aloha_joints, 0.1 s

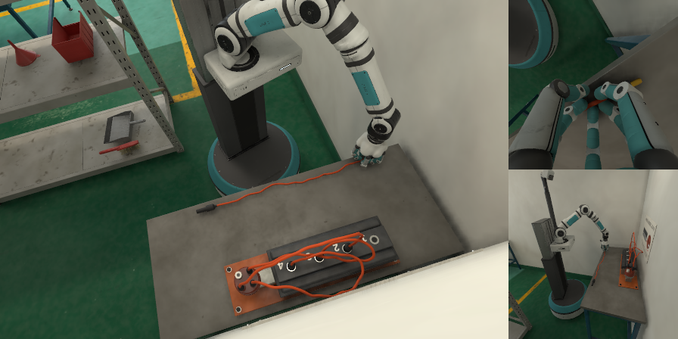R joints -25 49 95 0 36 40, 570 235 813, -1 0 -100, 96 -27 -1, 21, tips 0 -23 147, 16 -6 145, 10 13 145, -10 13 145, -15 -6 145. Torso joints 704. Base. Camera 853 -335 1828, -42 16 -89, 52 85 -9
[-0.430, 0.864, 1.652, 0.005, 0.632, 0.704, 0.13, 0.000, -0.023, 0.147, 0.016, -0.006, 0.145, 0.010, 0.013, 0.145, -0.010, 0.013, 0.145, -0.015, -0.006, 0.145, 0.704, 0.000, 0.000, 0.000]

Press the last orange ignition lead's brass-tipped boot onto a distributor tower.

[-0.427, 0.868, 1.649, 0.004, 0.625, 0.700, 0.09, 0.000, 0.010, 0.125, -0.019, 0.006, 0.115, -0.011, -0.016, 0.115, 0.011, -0.016, 0.115, 0.019, 0.007, 0.115, 0.703, 0.000, 0.000, 0.001]
